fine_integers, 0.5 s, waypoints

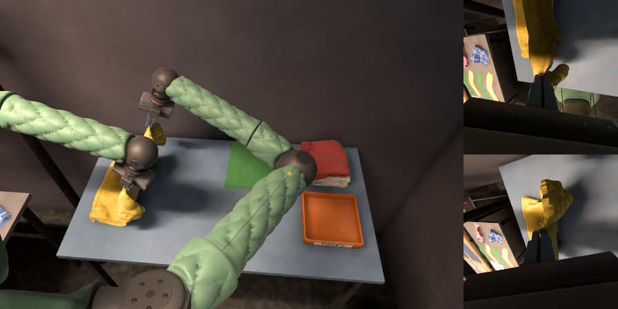R 798 -190 243, 4 43 -90, -16 -89 -43, 3. L 532 -125 244, 16 40 -90, -49 -76 -42, 2. Base. Camera -86 -366 1097, 63 -9 -77, -15 -99 -1
79770,-18968,24297,-26867,2332,8,268,53187,-12481,24388,-25972,7410,-704,192,0,0,0

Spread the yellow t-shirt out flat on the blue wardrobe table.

78253,-25211,17908,-26381,2364,-144,518,51624,-18659,17946,-25501,7269,-672,0,1,1,-3
